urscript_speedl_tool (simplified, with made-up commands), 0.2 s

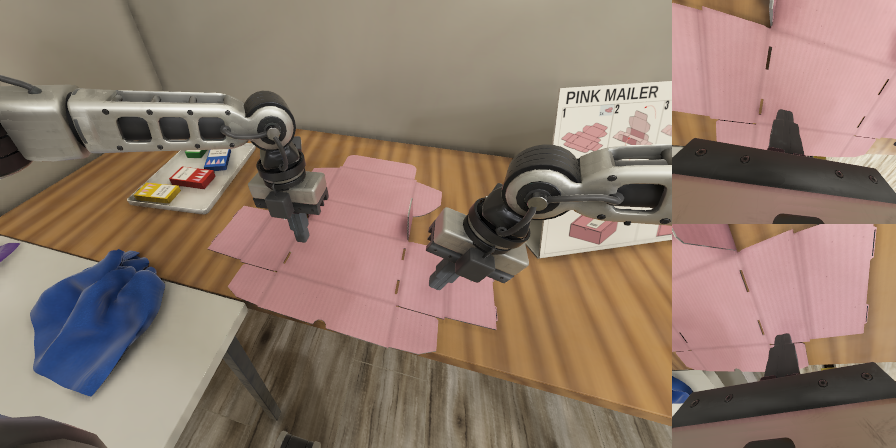R 161 373 248, -23 97 8, 92 24 -30, 0. L -61 367 341, 12 99 -4, 94 -13 -30, 0. Base. Head 14 45. Camera 431, 0 71 71, 100 0 0

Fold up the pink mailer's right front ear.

right: speedl(in_tool([-0.136, 0.115, 0.035, -0.18, 0.00, 0.01]), a=5)
right: rq_move(255)
left: speedl(in_tool([-0.196, 0.006, 0.094, 0.37, 0.04, 0.00]), a=5)
left: rq_move(255)
set_base([0.000, 0.000, 0.00])
set_head([0.00, 0.00])
